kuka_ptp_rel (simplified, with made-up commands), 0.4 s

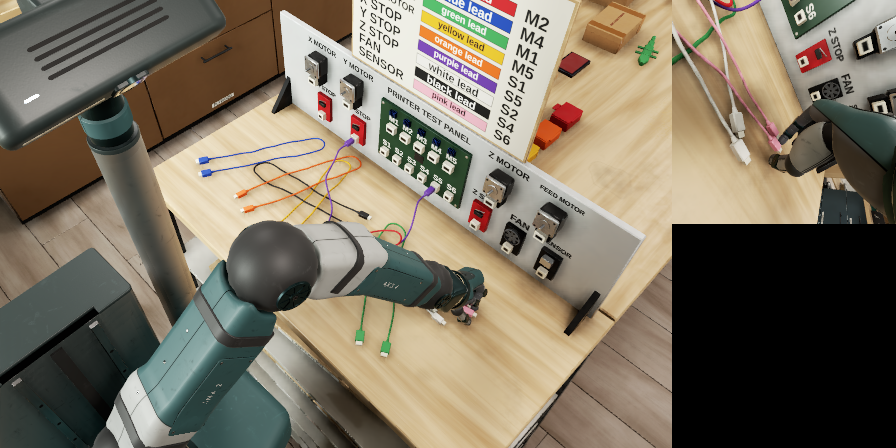R joints -77 35 106 -3 -30, 203 587 14, 32 6 -94, -17 98 1, 9, tips 14 30 124, 15 64 125, 6 44 75. Torso joints 611. Base. Camera 420 3 1009, -43 44 -78, 72 69 -1

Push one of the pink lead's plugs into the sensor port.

PTP_REL {A1 -0.01, A2 -0.05, A3 0.06, A4 -0.02, A5 0.00}
GRIP(0.0)
SET_thumb({thumb_x 0.7, thumb_y 10.4, thumb_z -2.2})
SET_index({index_x 0.7, index_y -9.4, index_z -2.2})
SET_middle({middle_x 0.1, middle_y 0.0, middle_z -4.2})
